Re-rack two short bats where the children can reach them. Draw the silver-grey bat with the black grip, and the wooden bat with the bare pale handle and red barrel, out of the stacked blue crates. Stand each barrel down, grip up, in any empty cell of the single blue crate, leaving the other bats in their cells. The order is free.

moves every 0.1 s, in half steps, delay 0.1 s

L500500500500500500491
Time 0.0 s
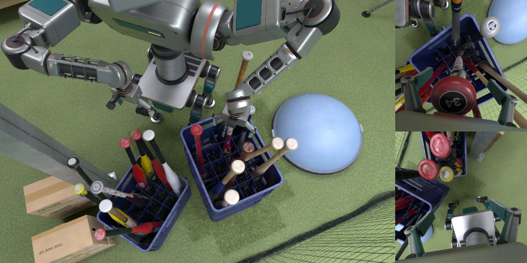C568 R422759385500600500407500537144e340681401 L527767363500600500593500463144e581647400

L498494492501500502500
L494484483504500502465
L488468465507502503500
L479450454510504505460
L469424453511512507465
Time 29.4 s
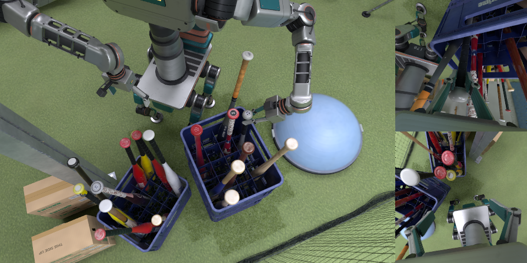C568 R422736385500600500407500537144e349642415 L546778380430571505490498400024e596708457

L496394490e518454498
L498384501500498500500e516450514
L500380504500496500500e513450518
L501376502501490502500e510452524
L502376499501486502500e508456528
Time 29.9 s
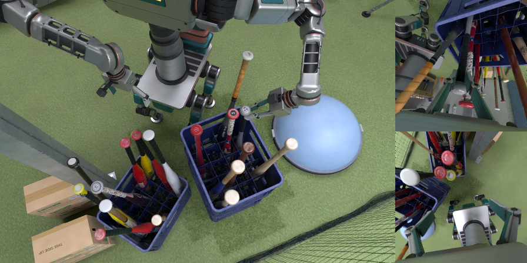C568 R422736385500600500407500537144e349642415 L545755377430571505493499400024e600697457

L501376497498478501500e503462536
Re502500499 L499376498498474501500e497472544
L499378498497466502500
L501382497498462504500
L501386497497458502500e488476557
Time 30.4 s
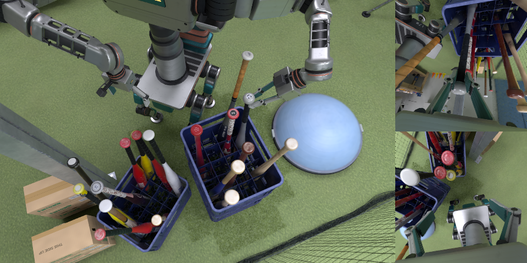C568 R422736385500600500407500537144e349642415 L545728377430572494510500400023e601688464

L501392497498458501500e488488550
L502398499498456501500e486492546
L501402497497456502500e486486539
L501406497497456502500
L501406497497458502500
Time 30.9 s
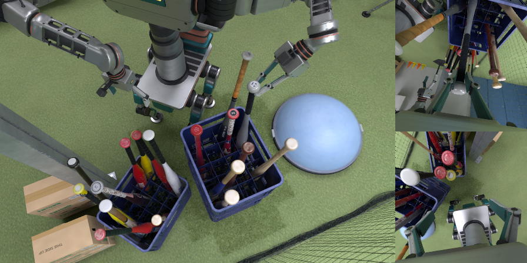C568 R422736385500600500407500537144e349642415 L545704376436571471541500409023e598683475

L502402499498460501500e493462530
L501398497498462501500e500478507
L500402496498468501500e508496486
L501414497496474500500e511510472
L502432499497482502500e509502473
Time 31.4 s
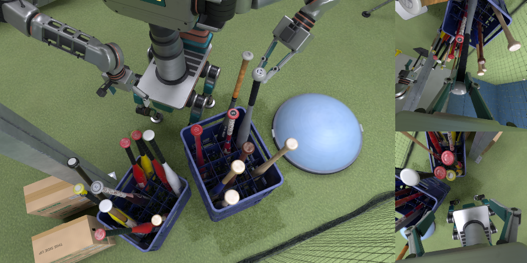C568 R422736385500600500407500537144e349641416 L545683375448571453567500426023e598676478

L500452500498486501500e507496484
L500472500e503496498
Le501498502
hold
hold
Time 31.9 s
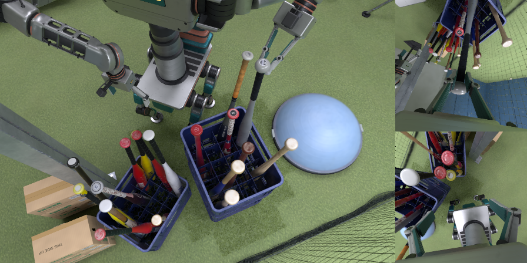C568 R422736385500600500407500537144e349641416 L545673375453571448574500433023e599675475

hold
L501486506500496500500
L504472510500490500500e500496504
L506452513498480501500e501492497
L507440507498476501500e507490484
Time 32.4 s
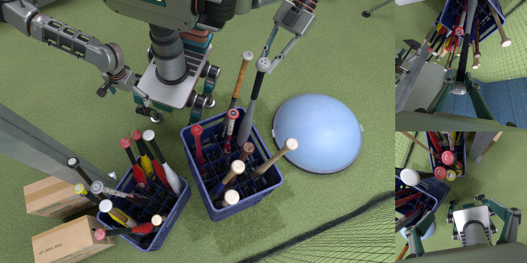C568 R422736385500600500407500537144e349641416 L546671376454571447576500435023e599674476

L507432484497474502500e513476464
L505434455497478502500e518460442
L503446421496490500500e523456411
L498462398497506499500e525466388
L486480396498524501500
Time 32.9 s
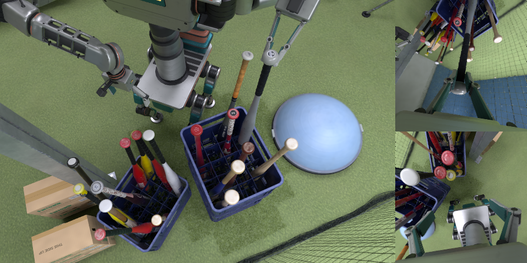C568 R422736385500600500407500537144e349641415 L547658370463571440585500448023e602667466

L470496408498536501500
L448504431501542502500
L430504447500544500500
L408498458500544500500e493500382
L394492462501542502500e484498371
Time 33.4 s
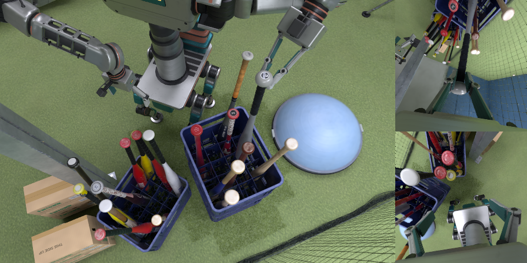C568 R422736385500600500407500537144e349641416 L540657351449571451569500428023e605665440

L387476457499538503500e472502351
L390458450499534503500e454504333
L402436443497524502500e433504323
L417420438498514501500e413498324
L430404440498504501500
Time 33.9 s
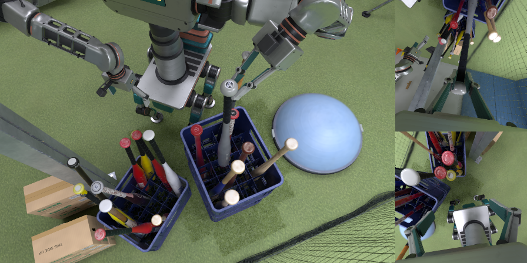C568 R422736385500600499407500537144e349641416 L517651341438571467547500412023e598665406

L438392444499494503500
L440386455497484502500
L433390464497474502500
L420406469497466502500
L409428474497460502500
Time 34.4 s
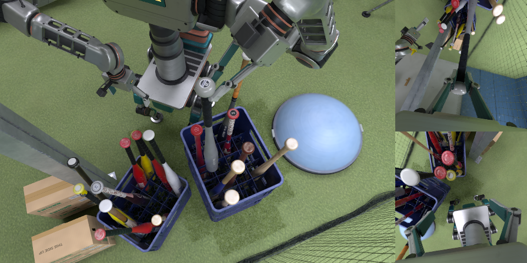C568 R422736385500600500407500537144e349641415 L502629329439571465551500414023e576655377

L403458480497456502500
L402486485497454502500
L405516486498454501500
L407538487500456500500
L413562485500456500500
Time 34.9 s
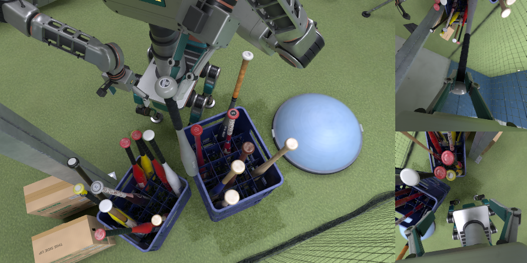C568 R422736385500600500407500537144e349642415 L481621324453570446576500435023e561643369

L419580486500458500500e446496472
L427596484500460500500
L433608482500464500500
L443616479502468499500
L450618479501472497500
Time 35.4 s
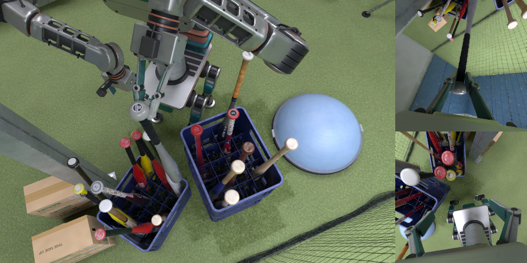C568 R422736385500600500407500537144e349641416 L463639320472570434593501462023e550643363

L458620477501478497500
L459622476501482497500e460546473
L462622476502488499500e464562473
L464622475502492499500e467576473
L466622479e475584478
